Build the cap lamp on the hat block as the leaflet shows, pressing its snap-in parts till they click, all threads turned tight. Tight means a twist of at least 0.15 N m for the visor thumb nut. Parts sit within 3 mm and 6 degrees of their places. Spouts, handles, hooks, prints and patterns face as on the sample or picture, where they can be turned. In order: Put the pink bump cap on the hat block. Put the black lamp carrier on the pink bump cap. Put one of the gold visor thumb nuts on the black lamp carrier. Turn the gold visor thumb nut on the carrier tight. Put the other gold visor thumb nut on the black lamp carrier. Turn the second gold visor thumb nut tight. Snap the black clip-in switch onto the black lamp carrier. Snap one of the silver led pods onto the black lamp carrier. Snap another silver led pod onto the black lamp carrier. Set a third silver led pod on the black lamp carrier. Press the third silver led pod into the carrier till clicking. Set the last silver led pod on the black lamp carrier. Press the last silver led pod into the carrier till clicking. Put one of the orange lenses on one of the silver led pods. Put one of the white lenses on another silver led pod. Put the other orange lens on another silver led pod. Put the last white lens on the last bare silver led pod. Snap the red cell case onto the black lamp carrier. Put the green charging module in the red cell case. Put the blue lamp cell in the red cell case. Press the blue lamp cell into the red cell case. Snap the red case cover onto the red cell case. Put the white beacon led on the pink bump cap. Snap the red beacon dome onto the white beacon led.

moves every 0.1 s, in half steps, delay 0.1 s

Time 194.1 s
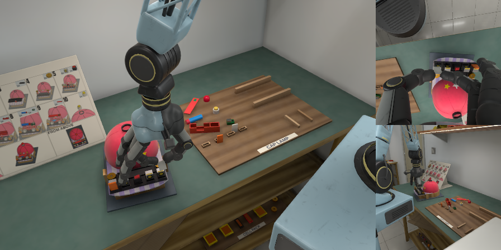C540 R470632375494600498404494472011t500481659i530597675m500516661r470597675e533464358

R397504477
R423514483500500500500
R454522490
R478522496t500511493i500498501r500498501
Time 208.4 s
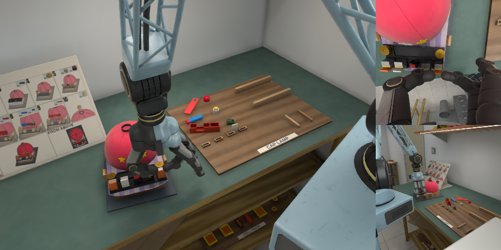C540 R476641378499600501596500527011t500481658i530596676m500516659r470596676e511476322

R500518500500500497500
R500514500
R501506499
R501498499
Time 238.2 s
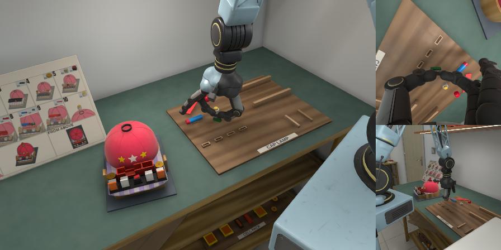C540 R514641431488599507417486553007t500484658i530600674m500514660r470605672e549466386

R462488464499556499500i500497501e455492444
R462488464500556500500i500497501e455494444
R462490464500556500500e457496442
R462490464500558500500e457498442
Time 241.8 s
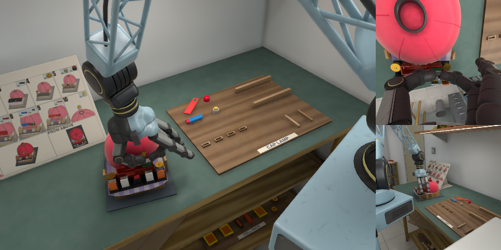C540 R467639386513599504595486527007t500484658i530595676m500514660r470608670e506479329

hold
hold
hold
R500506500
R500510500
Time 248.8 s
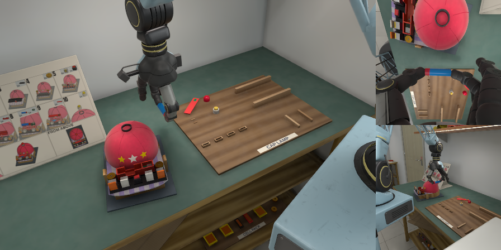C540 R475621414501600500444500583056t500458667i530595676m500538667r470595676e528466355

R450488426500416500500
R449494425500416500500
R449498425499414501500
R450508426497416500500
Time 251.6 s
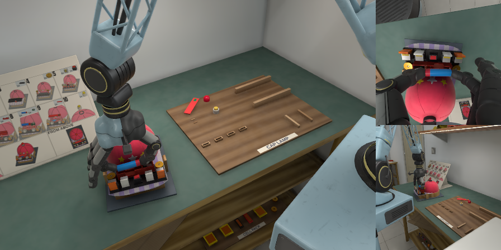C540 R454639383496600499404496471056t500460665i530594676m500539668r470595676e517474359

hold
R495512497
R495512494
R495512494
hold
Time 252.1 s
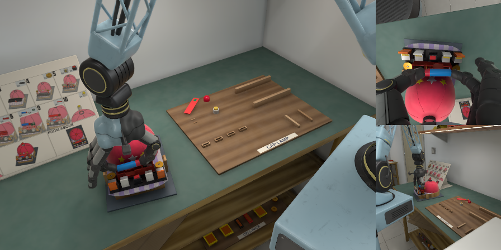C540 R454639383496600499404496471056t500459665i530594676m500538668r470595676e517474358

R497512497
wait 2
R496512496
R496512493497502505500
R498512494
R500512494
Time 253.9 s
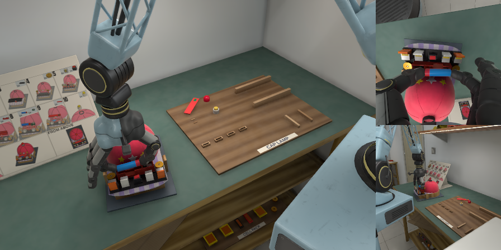C540 R454639382496600499404496471056t500458665i530594676m500538668r470595676e517473358

R499492496498502504500m500489496
R503486500
Rt500508498
R499496501499500501500
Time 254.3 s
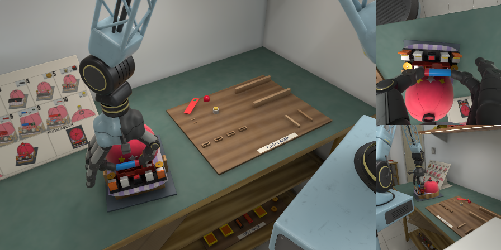C540 R454637382494600499404494472056t500458667i530594676m500537667r470595676e519472359

hold
R500500500
hold
hold
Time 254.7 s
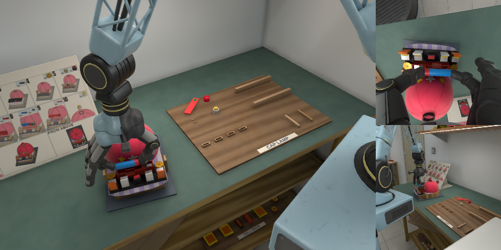C540 R453638382494600498404494472056t500458667i530594676m500538667r470595676e519472359

R501506501503500497500
R503512503506502498500
R503514500506502498500
R501512499
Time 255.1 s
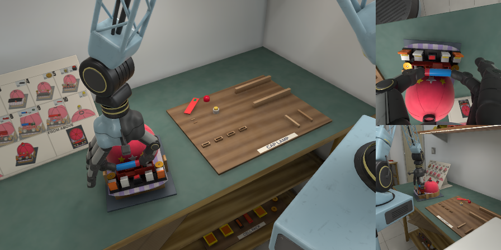C540 R454640382496600501404496472056t500458667i530594676m500538667r470595676e517473357

R500508500
R500506500
hold
R500502500t500508497m500491497
hold
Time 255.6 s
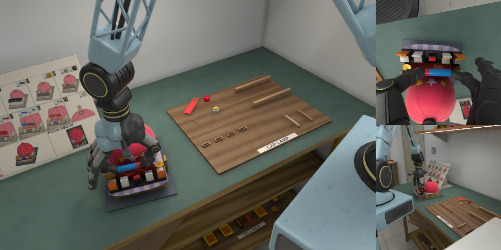C540 R454641382496600501404496473056t500458666i530594676m500538667r470595676e516474357

hold
R500502500t500504499m500495499
Rt500500501m500499500
Rt500499501m500500501
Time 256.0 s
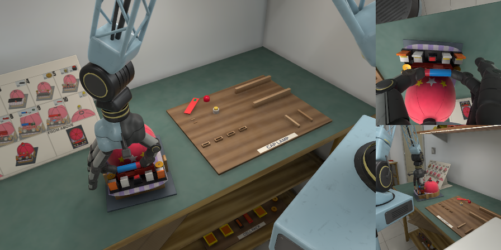C540 R454641382496600501404497472057t500458666i530594676m500539667r470595676e516474357

R497496500t500499502m500500502
R494478500t500499503m500500503
R490462498t500498504m500501503
R478462493499500501500t500497508i500502499m500504508r500502499
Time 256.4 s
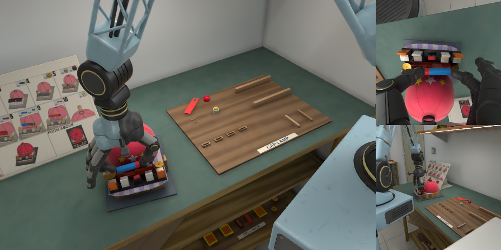C540 R453638382496600501404496472060t500456668i530594676m500540669r470595676e517473356

R465476491497500503500t500497507i500515492m500505508r500515492
R454492490494500502500t500498504i500520489m500504505r500517491
R457500490494500502500t500499501i500520488r500516490
R468506491i500516489r500515489
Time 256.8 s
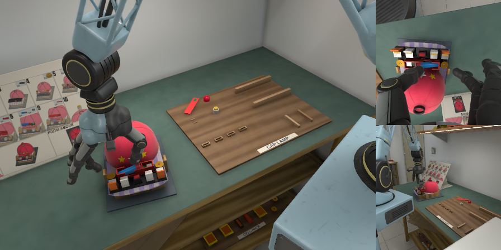C540 R445634380494600498404494473071t500452676i530613666m500546677r470611667e517473357

R482510495i500511492r500512491
R493514498i500506495r500509493
R499516501i500502498
R501518501i500502498
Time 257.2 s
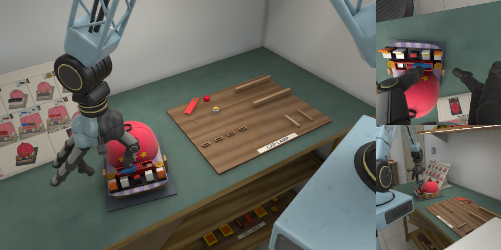C540 R442636379494600498404494473070t500452675i530623659m500546677r470623658e514475357

R500520500r500501499e489510499
R500530500i500503497e483514502
R500534500e483516507
R499534499e485514510
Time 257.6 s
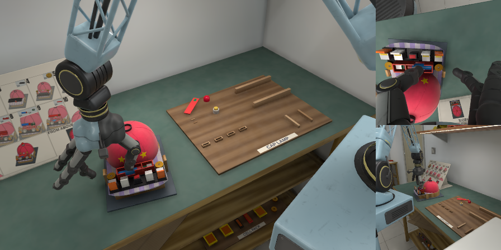C540 R443639379496600499404496473071t500452674i530622659m500546677r470624657e512477356

R499536499i500504496e489514515
Re493512519
R499530499t500500502
R500512500
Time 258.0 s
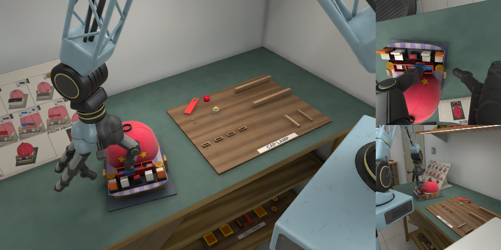C540 R443639379499600500404499473070t500452674i530622659m500546677r470624657e510478355

R500492500495500512500t500500503
R500472500
R503458500
R501464499t500501500
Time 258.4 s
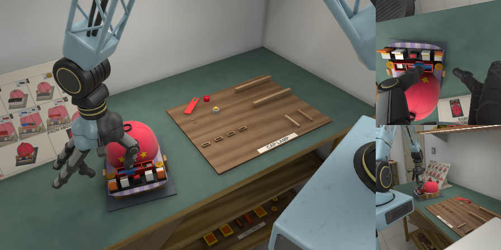C540 R442635379495600498404494473071t500452676i530622659m500546677r470624657e515474356

Rt500500499
hold
hold
hold
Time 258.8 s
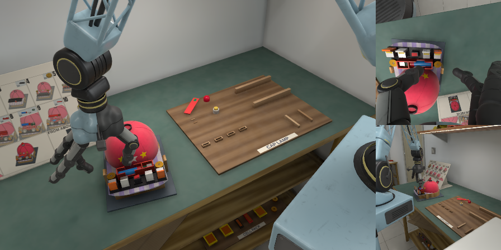C540 R443633379493600498404493473071t500452675i530622659m500546677r470624657e517473356

R505486503t500496501m500504501
R514472509t500495501m500505501
R537462523500494500500t500496500
R563464538501490499500
R587474556500480497500
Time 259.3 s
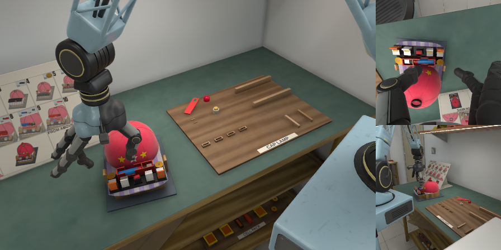C540 R447627382493600498405493470079t500448676i530622659m500550678r470624657e524468358

R602482567500472497500e561472529
R607492579500468497500
R606498585502466496500
R599502596502464496500
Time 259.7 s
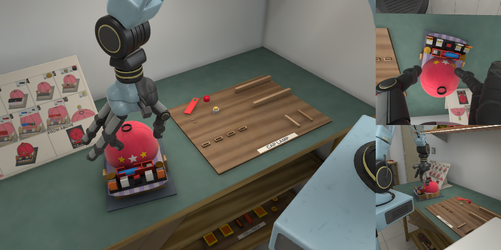C540 R467624396495600497412494453080t500447676i530622659m500550678r470624657e537463365

R592504606502464496500
R578504615502466496500
R567504620504466496500
R554508626504466496500
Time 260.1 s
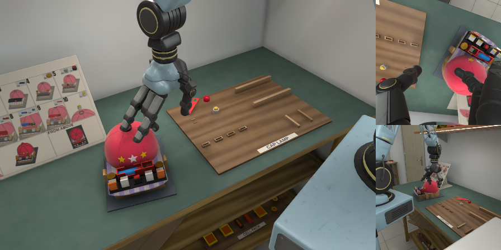C540 R483624415497600497425496434080t500447676i530622659m500550678r470624657e543463374

R543514630503466497500
R533520634503466497500
R525528633503468497500
R518538629503470497500e490552579
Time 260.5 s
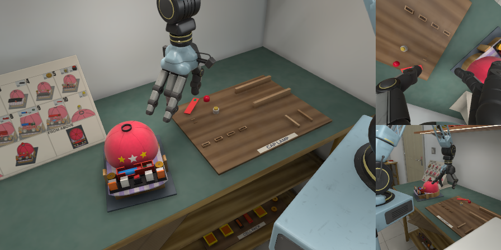C540 R493628445500600498446498416080t500447676i530622659m500550678r470624657e546471394

R513550620504472499500
R509562594504478499500
R506568567504486499500
R502560536
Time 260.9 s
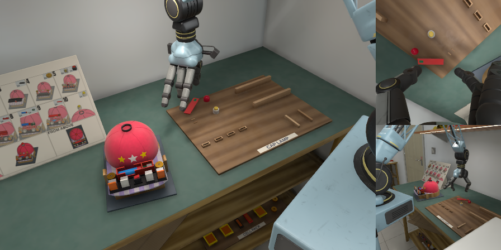C540 R496638467501600499461499408080t500447676i530622659m500550678r470624657e543483409

R498546513
R500524500
hold
R499500499
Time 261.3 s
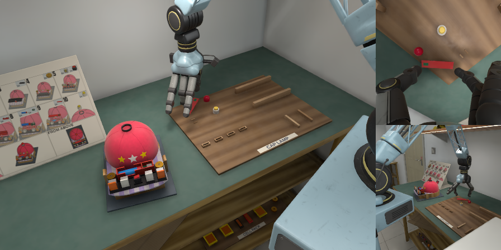C540 R496646470501600500463500407080t500447676i530622659m500550678r470624657e542487412

hold
hold
hold
R500514500
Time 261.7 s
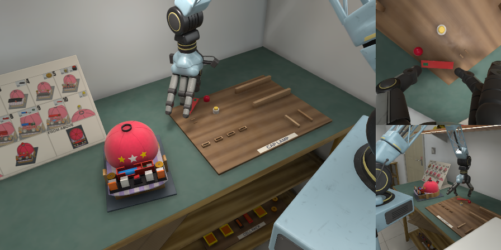C540 R496647470501600500463501407080t500447676i530622659m500550678r470624657e541487412

R497530500499500501500
R497536500
R499530501
R500520500
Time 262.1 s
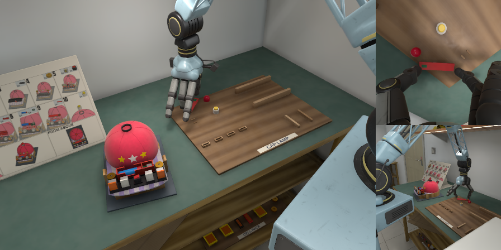C540 R495652470501600500463500407080t500447676i530622659m500550678r470624657e540491415

R500514500
R500508500
hold
hold
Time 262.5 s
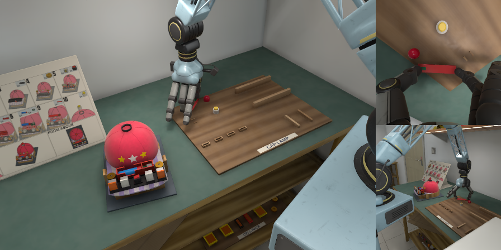C540 R495654470500600500463500407080t500447676i530622659m500551678r470624657e539492416

Rt500502501i500503497
Rt500506498
Rt500509493
Rt500509492i500503497m500499500
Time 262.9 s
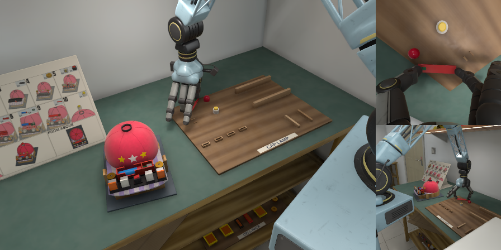C540 R495654470500600500463500407075t500452674i530621660m500551678r470624657e539492416

Rt500500502i500502498m500494499r500498502
Rt500499505i500499500m500489499r500493506
R500500500t500501504i500497502m500489499r500493506
R500486500t500507501i500497502r500492506
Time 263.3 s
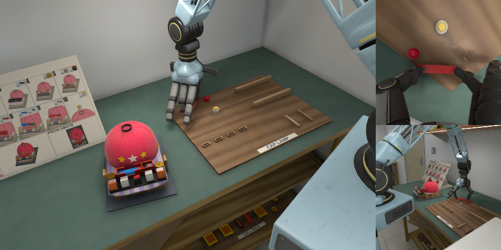C540 R495654470500600500463500407071t500451675i530616664m500546677r470619662e540492416

R503472495t500508498i500499501m500491499r500492506
R507456475500502500500t500508498i500501500m500490499r500492506
R516450449500504500500i500499500m500488499r500492505
R525454416500510500500t500508498i500497502m500487498r500492505
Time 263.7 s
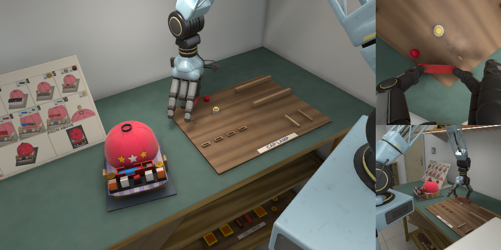C540 R497647465500600500461500408070t500453674i530612667m500546678r470610669e542485410

R532464391500516500500i500493504r500492505
R535470377500522500500t500508499i500492505r500492504e506438417
R534474370499524499500
R530478369499526499500i500493504r500495502
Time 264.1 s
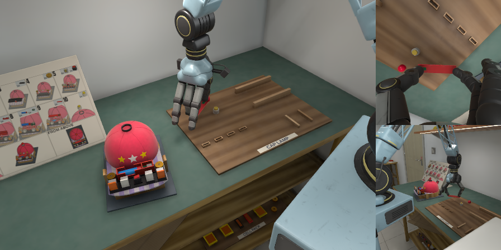C540 R503640442500600501449501414070t500452674i530604672m500546678r470600674e545472394

R525480368499528499500r500495502
R515482366497530500500
R502482367497532500500
R484484377497534500500i500498501
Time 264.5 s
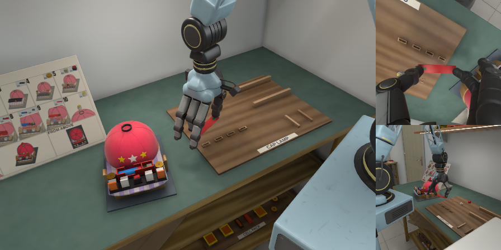C540 R507636415500600500432500427070t500452674i530600675m500545678r470595676e546463377

R468482389499534499500e495480435
R447482405499534499500e493488453
R430482418499534499500
R410482432499534501500
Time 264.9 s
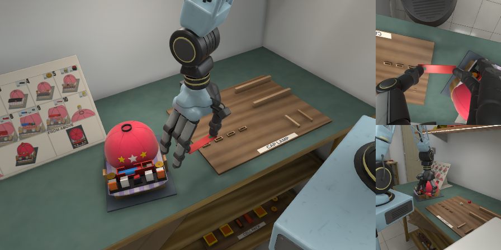C540 R498632395501600501416501445070t500452674i530598675m500545678r470595676e544460365

R391482447499534501500
R379484460499534501500
R373488471497530500500
R378494480499524501500
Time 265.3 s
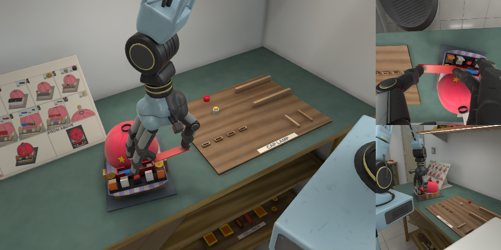C540 R475629385501600500406501466070t500452674i530598675m500545678r470595676e533463358

R395500487499514501500
R421510493500508503500
R452520497
R477522499
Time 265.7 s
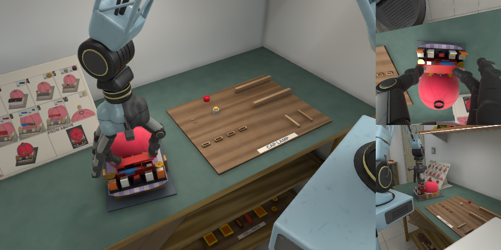C540 R457631383501600500404501474070t500452674i530598675m500545678r470595676e523469357

R494512500
hold
R501500501
hold
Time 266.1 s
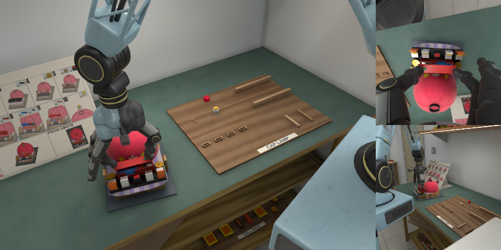C540 R456633383500600500404500473070t500452674i530598675m500545678r470595676e522470358

hold
hold
R501506499501502499500
R500514500
R500518500500502497500
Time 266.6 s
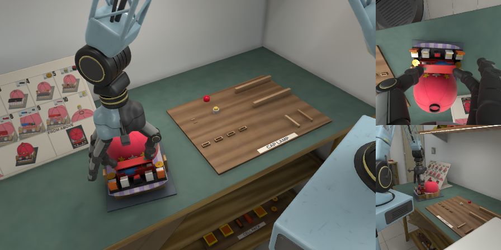C540 R457634383501600500403501474070t500452674i530598675m500545678r470595676e521471358

R500516500
R500510500
R500508500
hold
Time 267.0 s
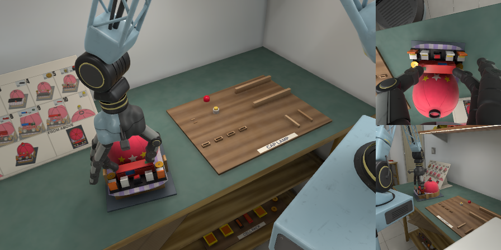C540 R457636383501600500403502475070t500452674i530598675m500545677r470595676e519472358

hold
R503506500
R504506499
hold
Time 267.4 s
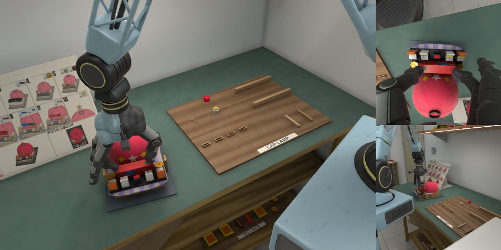C540 R457636383501600500403501475070t500452674i530598675m500545677r470595676e519472358

hold
hold
R501504499
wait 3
R503506497
R504506499
R504504502
R503506503
